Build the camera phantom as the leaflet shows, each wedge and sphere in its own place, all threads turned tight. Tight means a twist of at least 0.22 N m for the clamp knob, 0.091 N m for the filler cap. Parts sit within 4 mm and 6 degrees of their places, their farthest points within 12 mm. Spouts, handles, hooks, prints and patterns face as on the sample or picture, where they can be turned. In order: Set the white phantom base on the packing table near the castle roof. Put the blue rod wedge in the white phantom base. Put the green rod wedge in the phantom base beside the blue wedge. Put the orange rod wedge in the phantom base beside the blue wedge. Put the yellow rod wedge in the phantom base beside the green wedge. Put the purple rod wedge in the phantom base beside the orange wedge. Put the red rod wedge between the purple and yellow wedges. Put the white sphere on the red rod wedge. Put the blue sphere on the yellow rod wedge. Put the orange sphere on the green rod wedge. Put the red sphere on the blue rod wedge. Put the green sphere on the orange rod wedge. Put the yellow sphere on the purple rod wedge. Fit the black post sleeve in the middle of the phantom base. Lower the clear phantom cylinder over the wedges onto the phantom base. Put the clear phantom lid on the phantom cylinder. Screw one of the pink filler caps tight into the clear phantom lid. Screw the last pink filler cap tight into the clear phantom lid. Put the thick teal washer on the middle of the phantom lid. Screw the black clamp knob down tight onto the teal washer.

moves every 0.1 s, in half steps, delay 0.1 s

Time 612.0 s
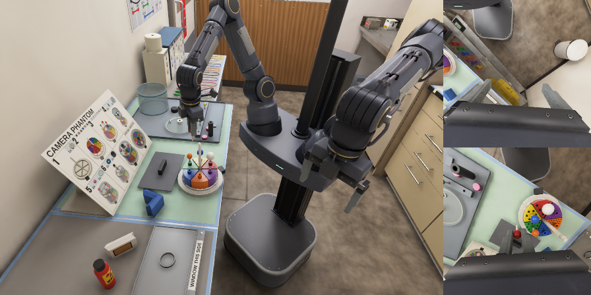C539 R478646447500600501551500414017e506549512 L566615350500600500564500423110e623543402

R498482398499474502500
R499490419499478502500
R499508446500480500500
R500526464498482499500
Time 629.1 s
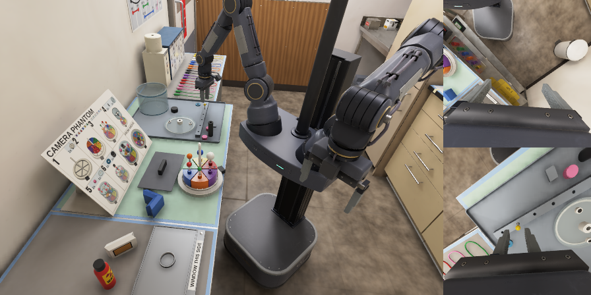C539 R485671559500600500447500415032e519547531 L566615350500600500564500423110e623543402

hold
hold
hold
R502506501499500502493
R501514498
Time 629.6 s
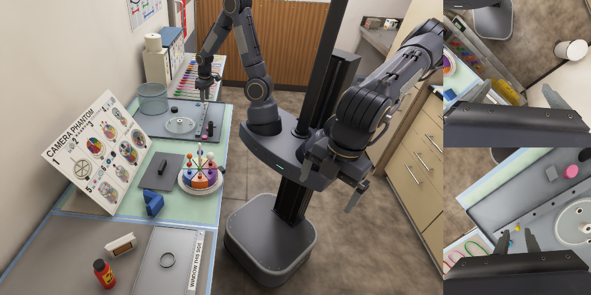C539 R485671559500600500447500415032e519547531 L566615350500600500564500423110e623543402

R501524498
R501532498
R501528498e481514515
R500520500
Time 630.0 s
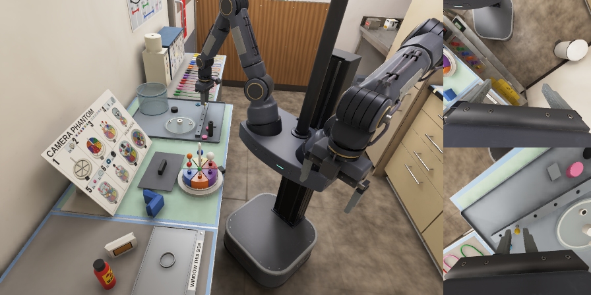C539 R485676559499600500447500415025e515550532 L566615350500600500564500423110e623543402

R502508501
R500500500500500500500
hold
R502498501500500500475
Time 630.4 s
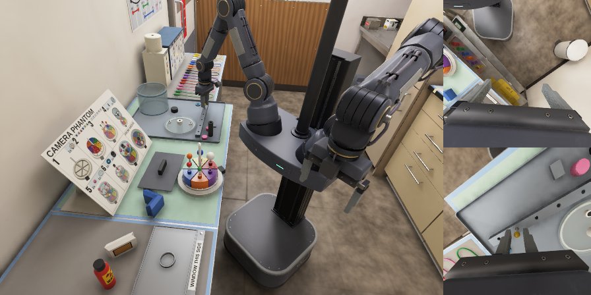C539 R485679559500600500447500415025e513551534 L566615350500600500564500423110e623543402

hold
hold
hold
hold
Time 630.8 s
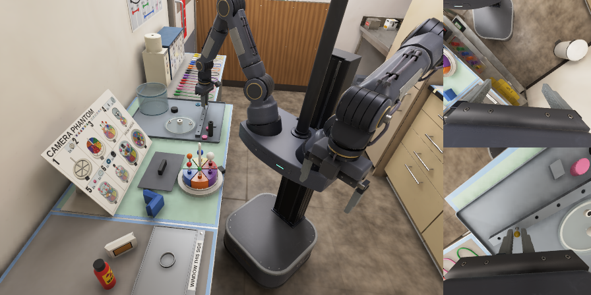C539 R485679559500600500447500415013e513551534 L566615350500600500564500423110e623543402

hold
R503500500
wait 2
R503488500
R503476500
R502454501500498500500
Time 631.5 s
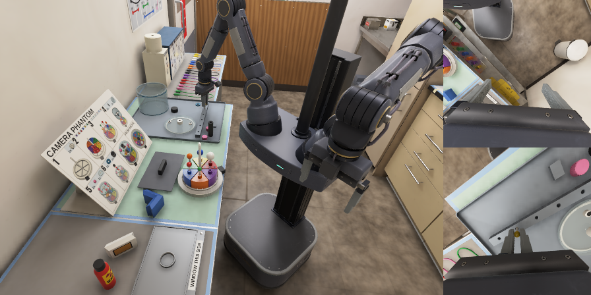C539 R485677559500600500447500415012e515550533 L566615350500600500564500423110e623543402

R501438498500496500500
R503440490500494500500
R504454475498492499500
R506468452498490499500
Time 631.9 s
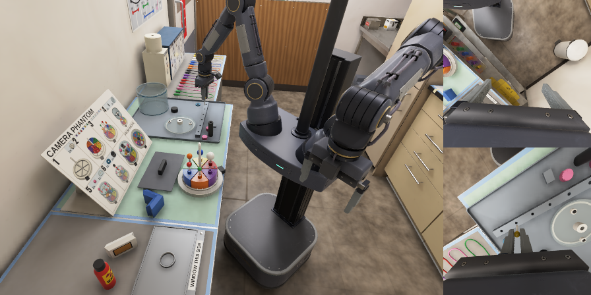C539 R485667558499600500449500414012e523545529 L566615350500600500564500423110e623543402

R509480426500488500500
R511482400500486500500
R512480383500484500500
R514478377500484500500
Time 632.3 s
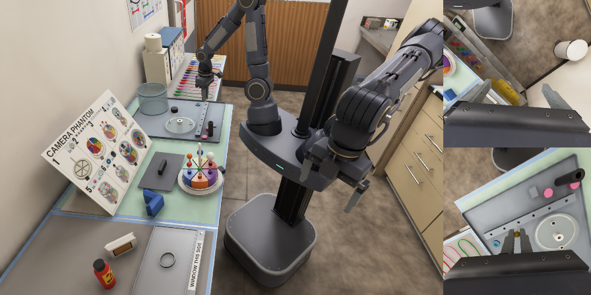C539 R486661542500600500457500410012e533542526 L566615350500600500564500423110e623543402

R515478373498484499500
R515478373497482500500
R514478370497482500500
R514478370498482499500
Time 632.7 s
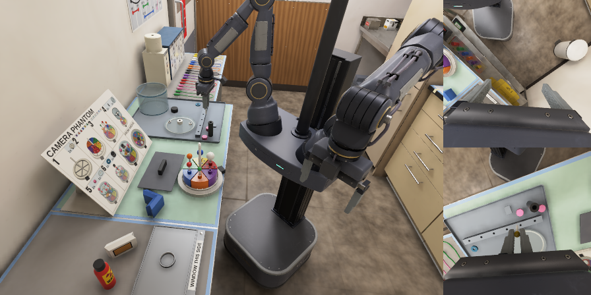C539 R489656515500600501469501405012e542541526 L566615350500600500564500423110e623543402

R513480369498482499500
R511480370497484500500
R513478371497484500500
R513478371497482498500
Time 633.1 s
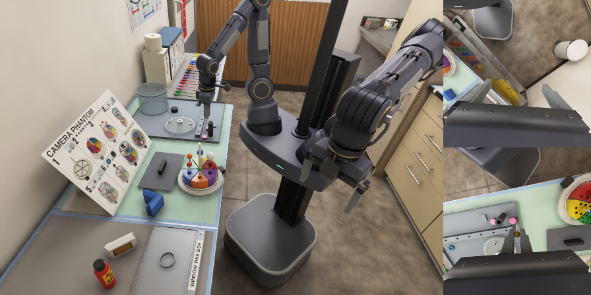C539 R491652487499600501482501402012e534542528 L566615350500600500564500423110e623543402

R514478367497482498500
R514480367498484499500e393530456
R515480373500484500500e399534441
R515478375497484500500e415534427
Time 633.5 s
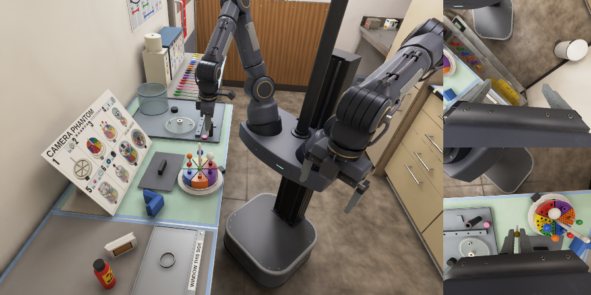C539 R493647458500600501495501400012e513547522 L566616350500600500564500423110e623543402

R514480383497484500500
R512484399500486500500
R509490419500488500500
R507508445497488500500
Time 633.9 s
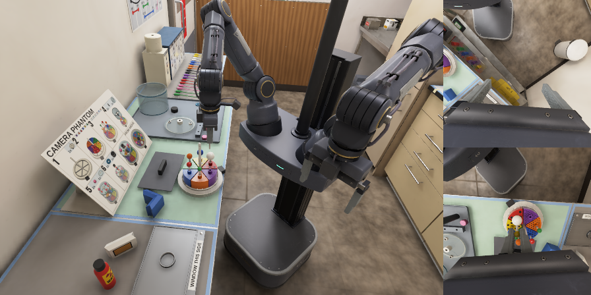C539 R496643433500600501507501400012e498554505 L566615350500600500564500423110e623543402

R504528465497490500500
R502548484499492502500
R500558497500492500500
R500548503
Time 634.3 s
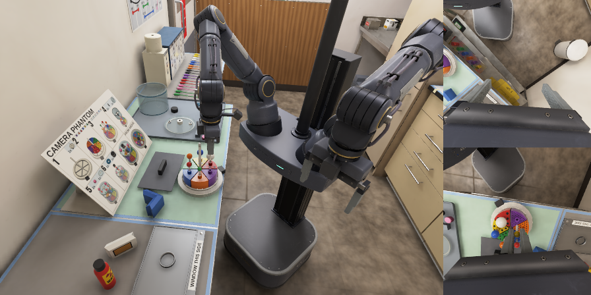C539 R496649423500600500514500401012e493559495 L566615350500600500564500423110e623543402

R500528503
R503512502
R503504502
R500500503
